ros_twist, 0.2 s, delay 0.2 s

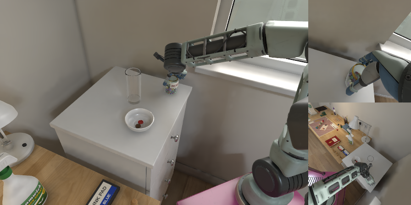R 753 137 950, 26 17 -95, 51 -86 -1, 78, tips 13 -6 105, 18 84 106, 3 85 106, -11 85 102, -23 83 89. Camera 86 501 1465, 69 -30 -66, -37 -93 4

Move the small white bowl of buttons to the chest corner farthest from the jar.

twist: {linear: {x: -0.037, y: 0.032, z: 0.113}, angular: {x: 0.08, y: 0.11, z: -0.10}}
gripper: {position: 0.073}
thumb: {thumb_x: 0.002, thumb_y: 0.025, thumb_z: -0.001}
index: {index_x: 0.000, index_y: -0.015, index_z: 0.000}
middle: {middle_x: 0.000, middle_y: -0.024, middle_z: 0.001}
ring: {ring_x: 0.000, ring_y: -0.029, ring_z: 0.000}
little: {little_x: 0.001, little_y: -0.033, little_z: 0.013}
